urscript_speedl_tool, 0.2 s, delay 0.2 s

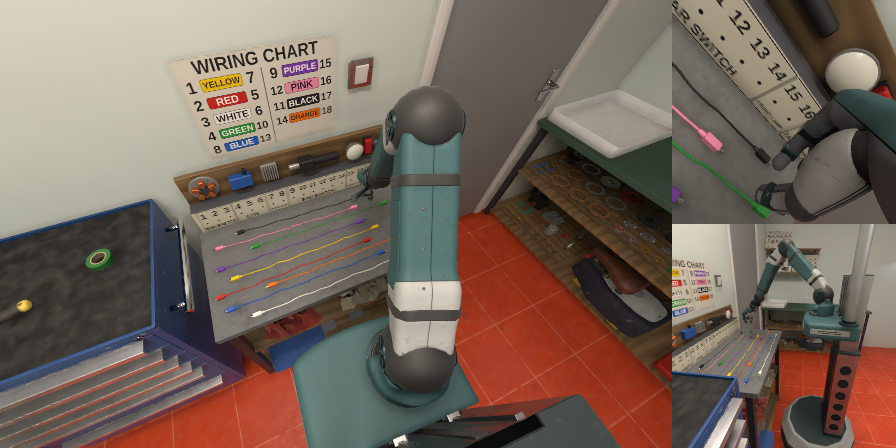R 116 707 664, 22 97 8, -31 0 95, 8, tips 15 30 125, 16 62 125, 6 44 75. Base. Camera 828, 0 80 60, 100 0 0

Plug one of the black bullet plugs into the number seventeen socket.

speedl(in_tool([-0.039, 0.161, 0.153, -0.02, -0.14, -0.13]), a=5)
rq_move(234)
set_thumb([0.000, 0.000, 0.000])
set_index([0.000, 0.000, 0.000])
set_middle([0.000, 0.000, 0.000])
set_base([0.000, 0.000, 0.00])
